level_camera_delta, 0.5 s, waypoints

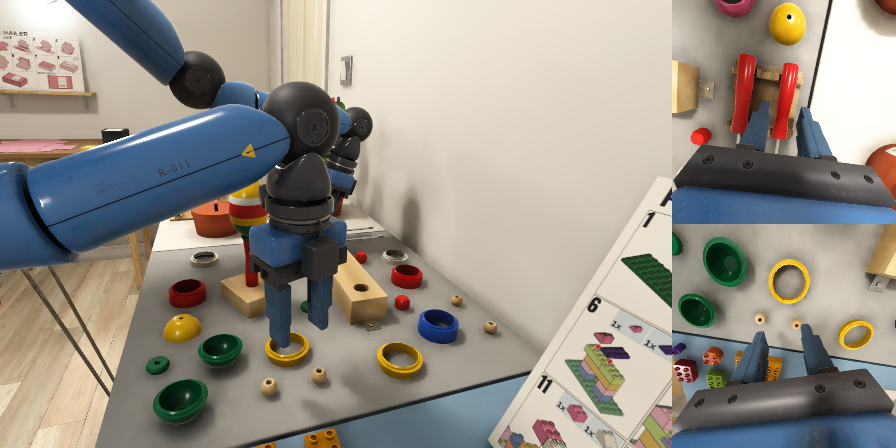R -32 256 364, 0 100 0, 76 0 65, 43. L -27 283 797, -31 94 -11, -32 0 95, 36. Base. Camera 339, 1 34 94, 100 -4 0

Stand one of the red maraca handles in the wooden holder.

R500500500 L500529500500500500500
